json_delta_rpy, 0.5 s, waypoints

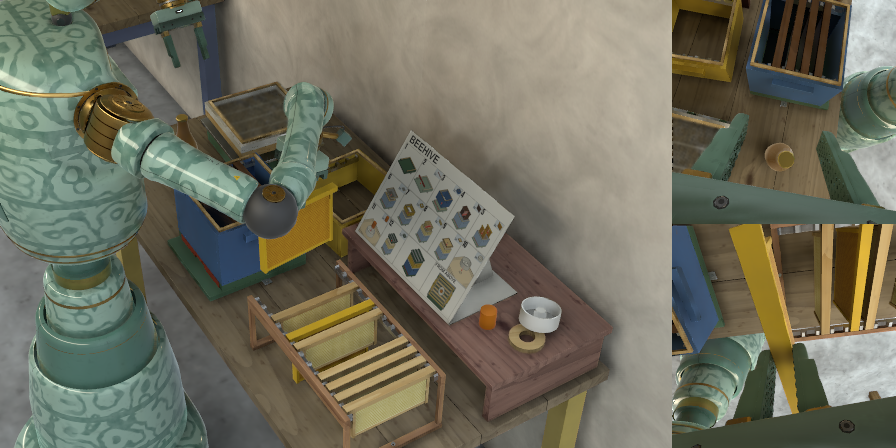R 370 -300 354, -17 -3 -99, 12 -99 1, 17. L 400 250 385, 0 -58 -82, -100 0 0, 62. Base. Camera -416 -1767 1664, 40 66 -64, 86 -51 0

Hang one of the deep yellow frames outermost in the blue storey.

{"right": {"position": {"x": 34.8, "y": 119.1, "z": 19.1}, "rotation": {"roll": 0.1, "pitch": -0.3, "yaw": 34.3}, "grip": 0.00}, "left": {"position": {"x": 0.0, "y": 0.3, "z": 0.1}}, "base": {"forward": -0.1, "left": 0.0, "turn_left": 0.0}}
